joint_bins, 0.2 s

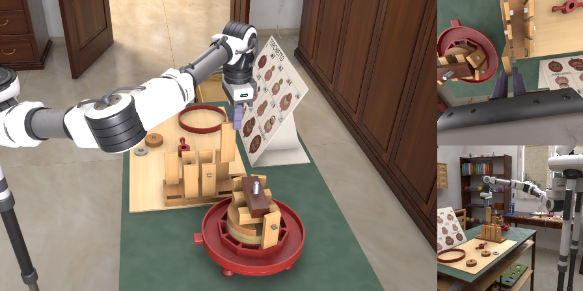R joints 36 105 -82 87 105 -98 41, 784 86 259, 1 1 -100, -20 98 1, 11. Torso joints 642. Base. Camera 679 -900 858, 5 83 -56, 100 -5 2

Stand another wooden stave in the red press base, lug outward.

134 131 137 123 129 117 73 0 128 128 128 128
